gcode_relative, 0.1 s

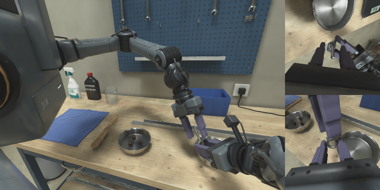R 517 -134 108, -3 86 -51, 99 9 10, 31. L 510 -105 140, 14 -50 -85, 48 -72 50, 40. Base. Camera 232 -416 452, 26 89 -38, 95 -30 -5

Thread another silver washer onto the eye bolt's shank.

T1 G91 G1 X0.0 Y0.0 Z0.0 A0.0 B0.0 C0.0 S1.4
T2 G91 G1 X-1.8 Y7.7 Z12.8
